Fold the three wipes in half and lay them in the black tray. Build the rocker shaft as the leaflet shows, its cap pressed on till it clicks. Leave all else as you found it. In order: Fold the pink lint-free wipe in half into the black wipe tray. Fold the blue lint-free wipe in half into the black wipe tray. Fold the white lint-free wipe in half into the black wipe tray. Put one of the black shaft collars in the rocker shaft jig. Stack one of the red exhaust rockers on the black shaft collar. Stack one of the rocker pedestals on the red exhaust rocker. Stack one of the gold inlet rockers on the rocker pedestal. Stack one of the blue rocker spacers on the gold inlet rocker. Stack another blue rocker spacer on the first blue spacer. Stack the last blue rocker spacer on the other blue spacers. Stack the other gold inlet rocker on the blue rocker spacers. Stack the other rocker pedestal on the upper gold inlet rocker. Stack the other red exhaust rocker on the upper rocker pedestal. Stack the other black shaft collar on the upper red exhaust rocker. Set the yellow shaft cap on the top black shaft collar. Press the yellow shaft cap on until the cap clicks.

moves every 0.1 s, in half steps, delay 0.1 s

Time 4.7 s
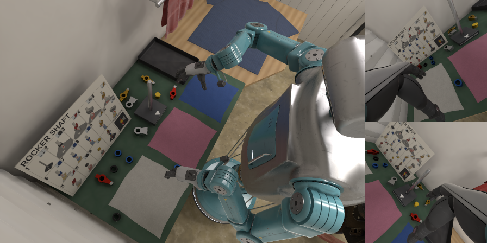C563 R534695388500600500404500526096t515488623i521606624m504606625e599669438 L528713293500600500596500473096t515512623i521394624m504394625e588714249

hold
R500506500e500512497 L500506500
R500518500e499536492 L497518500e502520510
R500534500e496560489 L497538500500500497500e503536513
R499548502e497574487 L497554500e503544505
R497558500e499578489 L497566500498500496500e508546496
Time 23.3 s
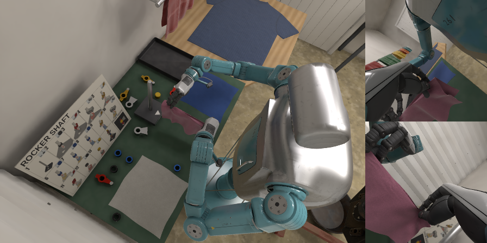C563 R514707368450573453464433435000t516537624i521551626m503545625e605718429 L550709343495593536455530416000t516442620i521430625m505461621e542719255

hold
hold
hold
B500497500
B500490501
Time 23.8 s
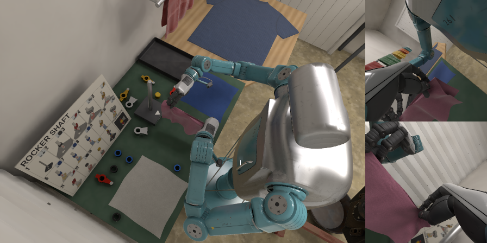C563 R514707368450573453464433434000t516537624i521551626m503545625e605718429 L550709343495593536455530416000t516442620i521430625m505461621e542719255

R500500503 B501479502
B501468503
R501500506497500500500 B502458504
B502450506
B502443506
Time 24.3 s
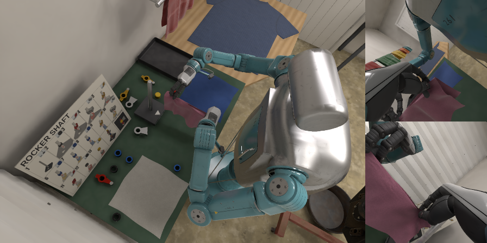C563 R517707382451573452465433435000t516537624i521551626m503545625e607718442 L553709358495593536455530416000t516442620i521430625m505461621e545719267

R499502502 B502438506
B503435507
L502500501 B503434507
B503435507
B503438506
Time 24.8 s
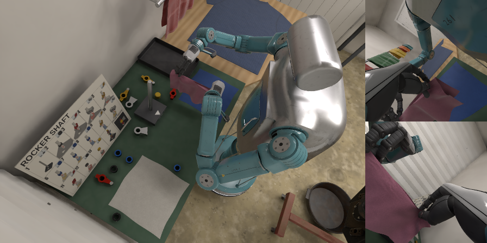C563 R523707414452573450467433434000t516537624i521551626m503545625e612718474 L560709390494593536458530415000t516442620i521430625m505461621e554719298

B502442506
B502448505
B502456505
B501466504
L500500497501500498500 B501476503
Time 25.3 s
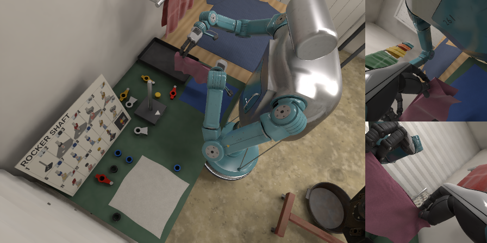C563 R527707440453572449468433433000t516537624i521551626m503545625e615718504 L565709417493593536459530414000t516442620i521430625m505461621e561719326

L501500496 B500487501
hold
hold
hold
hold
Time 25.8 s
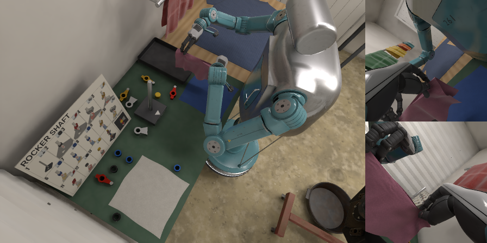C563 R528707443453573449468433433000t516537624i521551626m503545625e616718510 L566709421494593536460531414000t516442620i521430625m505461621e563719332

hold
hold
hold
R500500500 L500500500
hold
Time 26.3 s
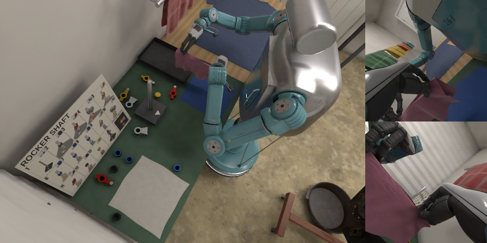C563 R528707444453573449468433433000t516537624i521551626m503545625e616718510 L566709421494593536460531414000t516442620i521430625m505461621e563719332

hold
hold
hold
hold
hold
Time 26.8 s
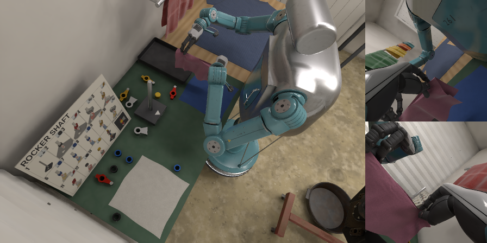C563 R528707444453573449468433433000t516537624i521551626m503545625e616718510 L566709421494593536460531414000t516442620i521430625m505461621e563719332

hold
hold
hold
hold
hold
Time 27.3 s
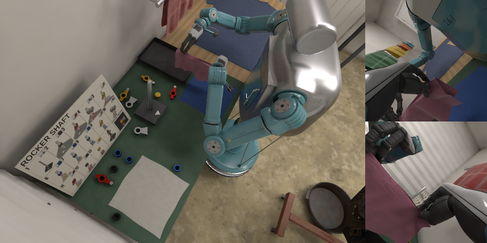C563 R528707444453573449468433433000t516537624i521551626m503545625e616718510 L566709421494593536460531414000t516442620i521430625m505461621e563719332

hold
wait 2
R482500509 L484500507
R465500518500502500500 L463500514500502500500
R447500527 L444498521
R439500531500502500500 L436498525500502500500
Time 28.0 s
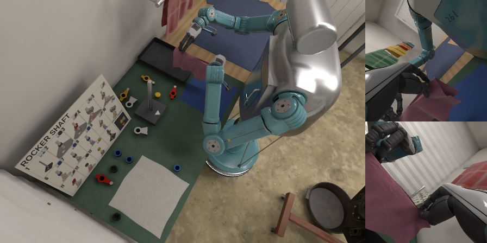C563 R525707446453573450468433433000t516537624i521551626m503545625e613718509 L562709423494593536460531414000t516442620i521430625m505461621e562718333

R435498532500504500500 L433498525500504500500
R436498531 L433500525
R442500527502504501500 L437500524502502501500
R446500526502504501500 L443498523502502501500
R448500522 L448498520500504500500
